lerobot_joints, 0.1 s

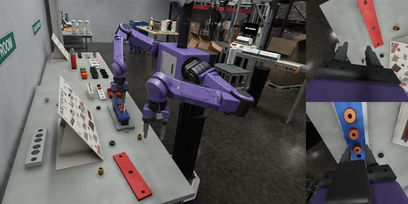R joints 118 15 56 106 -49 -70 7, 427 -13 99, 1 0 -100, 100 0 1, 43. L joints 150 98 41 112 -47 -128 -56, 401 470 179, 0 0 -100, 88 -48 0, 54. Torso joints 780. Base. Camera 677 1049 635, -37 -82 -44, -93 37 8
{"right_j1.pos": 117.7, "right_j2.pos": 14.5, "right_j3.pos": 56.4, "right_j4.pos": 105.6, "right_j5.pos": -48.7, "right_j6.pos": -70.3, "right_j7.pos": 6.7, "right_grip.pos": 46, "left_j1.pos": 150.1, "left_j2.pos": 98.1, "left_j3.pos": 41.0, "left_j4.pos": 111.9, "left_j5.pos": -46.8, "left_j6.pos": -128.3, "left_j7.pos": -56.0, "left_grip.pos": 57, "t1.pos": 780.4, "forward.pos": 0.0, "left.pos": 0.0, "turn_left.pos": 0.0}

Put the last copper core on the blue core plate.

{"right_j1.pos": 122.5, "right_j2.pos": 17.5, "right_j3.pos": 58.0, "right_j4.pos": 106.9, "right_j5.pos": -42.9, "right_j6.pos": -74.6, "right_j7.pos": 5.4, "right_grip.pos": 46, "left_j1.pos": 150.1, "left_j2.pos": 98.1, "left_j3.pos": 41.0, "left_j4.pos": 111.9, "left_j5.pos": -46.8, "left_j6.pos": -128.3, "left_j7.pos": -55.9, "left_grip.pos": 57, "t1.pos": 780.4, "forward.pos": -0.1, "left.pos": 0.0, "turn_left.pos": 0.0}
